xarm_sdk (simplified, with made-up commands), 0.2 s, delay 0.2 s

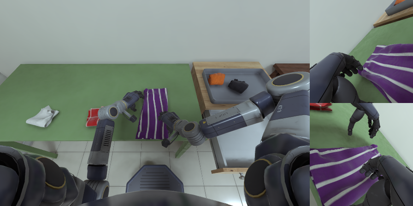R 368 -56 874, 12 7 -99, 84 52 14, 73, tips 15 3 125, 21 90 125, 4 91 125, -13 91 122, -28 91 108. L 512 99 878, 32 -19 -93, -80 46 -37, 73, tips 15 -3 124, 21 -91 126, 4 -90 125, -12 -91 122, -27 -90 109. Base. Head 0 56. Camera 104 -1 1490, 56 0 -83, 0 -100 0
right.set_servo_cartesian([367.5, -56.2, 874.3, 172.0, 0.0, 122.0])
right.set_gripper_position(643)
right.move_thumb(15.0, 3.0, 124.5)
right.move_index(20.9, 90.3, 125.5)
right.move_middle(3.8, 90.9, 124.9)
right.move_ring(-12.6, 90.7, 121.9)
right.move_little(-27.5, 91.2, 108.3)
left.set_servo_cartesian([511.6, 98.9, 878.3, -158.0, 0.0, -120.1])
left.set_gripper_position(647)
left.move_thumb(15.3, -2.5, 124.5)
left.move_index(20.7, -90.7, 125.7)
left.move_middle(3.6, -90.3, 125.0)
left.move_ring(-12.3, -91.0, 121.7)
left.move_little(-26.9, -90.3, 108.8)
base.move(0.0, 0.0, 0.0)
head.move(-0.1, 56.0)

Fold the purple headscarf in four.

right.set_servo_cartesian([395.9, -56.6, 873.9, 172.0, 0.0, 122.0])
right.set_gripper_position(640)
right.move_thumb(15.1, 3.5, 124.4)
right.move_index(20.9, 90.0, 125.3)
right.move_middle(3.9, 90.4, 124.8)
right.move_ring(-12.5, 90.3, 121.9)
left.set_servo_cartesian([512.1, 99.2, 878.0, -158.0, 0.0, -120.0])
left.set_gripper_position(645)
left.move_thumb(14.6, -2.2, 124.6)
left.move_index(20.6, -90.4, 125.6)
left.move_middle(3.6, -89.6, 125.1)
left.move_little(-27.3, -92.4, 107.9)
base.move(-25.8, 1.7, -0.1)
